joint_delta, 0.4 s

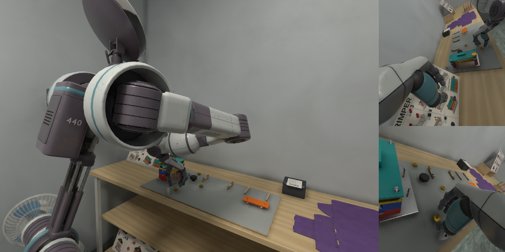R joints 98 8 -113 115 -129 104 -31, 494 105 59, -1 1 -100, 81 -59 -1, 33, tips 21 31 153, 34 84 155, 9 85 155. L joints 91 91 -75 98 118 -62 -50, 575 564 285, 0 0 -100, -64 77 0, 20, tips 21 -38 153, 30 -79 155, 6 -78 154. Torso joints 512. Camera -242 -659 550, 73 67 -14, 68 -73 4

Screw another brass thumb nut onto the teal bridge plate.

R496497495493495498500501t500500500i500500500m500500500 L500500500500500500500501t500500500i500500500m500500500
